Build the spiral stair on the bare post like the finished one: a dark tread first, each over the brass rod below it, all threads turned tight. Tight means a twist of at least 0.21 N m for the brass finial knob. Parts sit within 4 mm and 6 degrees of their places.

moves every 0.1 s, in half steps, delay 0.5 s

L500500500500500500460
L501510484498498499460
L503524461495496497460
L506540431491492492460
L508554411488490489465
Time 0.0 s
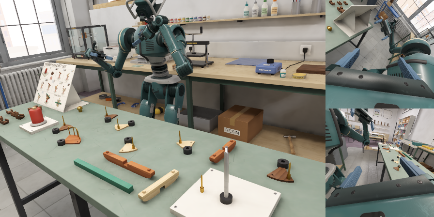C521 R393555667567507426433463435110e390600754 L453531639423545545527460587110e522571590

L509562399488490489500
L510564395486490488500
L510564395486488488500
L511564393485488487500e532514520
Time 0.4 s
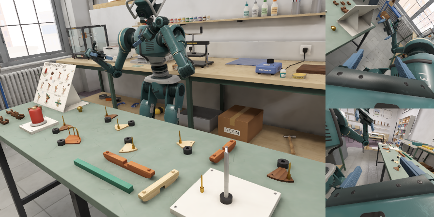C521 R393555667567507426433463435110e390600754 L454536629423550540522462590076e528574592

L511564393486488488500
L510564395486488488500
L510564395486488488500
L510562395488488486500
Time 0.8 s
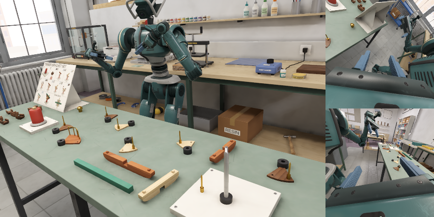C521 R393555667567507426433463435110e390600754 L456548611425558531514468594054e538579598

L511562393488488486500
L511562393488488486500
L511564393488488486500
L511562393488488486500e488494489
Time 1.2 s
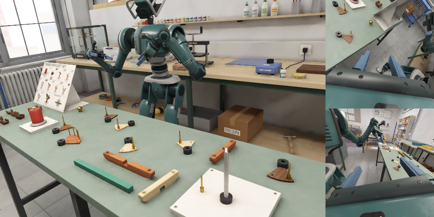C521 R393555667567507426433463435110e390600754 L458562589428567519504477597054e543581601

L510562395489488485500e480494486
L508562394489488485500
L510560395489488485500
L510560395488488486500
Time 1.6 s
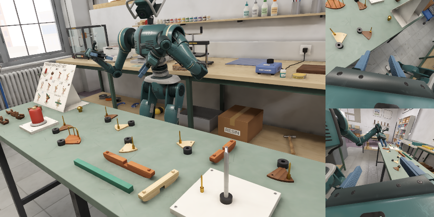C521 R393555667567507426433463435110e390600754 L461575567434575508494485599054e544579600

L508552408489488488500
L506540429491492492500
L502520458495494494500
L500506483
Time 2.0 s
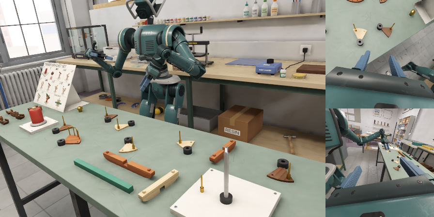C521 R393555667567507426433463435110e390600754 L464588545443582498486493599054e540577597

hold
hold
hold
hold
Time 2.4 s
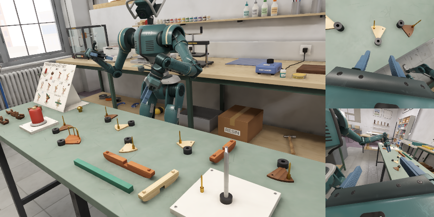C521 R393555667567507426433463435110e390600754 L466597530449586490480499598054e535575594

hold
B501502497
B502506492
B503510486
B504514481
B505517475
B507521470
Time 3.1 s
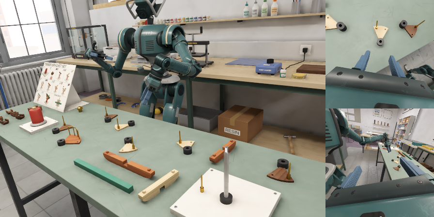C521 R393555667567507426433463435110e391600754 L466597530449586489479500598054e534574593

B508524466
B509528462
B510530457
B511533453
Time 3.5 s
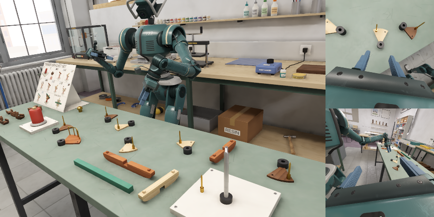C521 R394555667564507423430463438110e396600754 L461597527449586492483500599054e532574586

B512534451
B512536448
B513538446
B514539444
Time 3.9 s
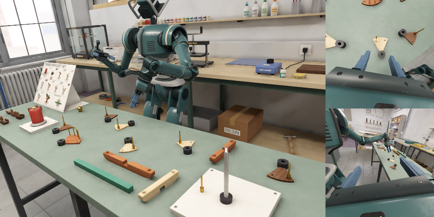C521 R397555667556507417424463446110e409600753 L449597520448586497493500600054e525574571

B514540444
B514540443
B514540443
B514539444
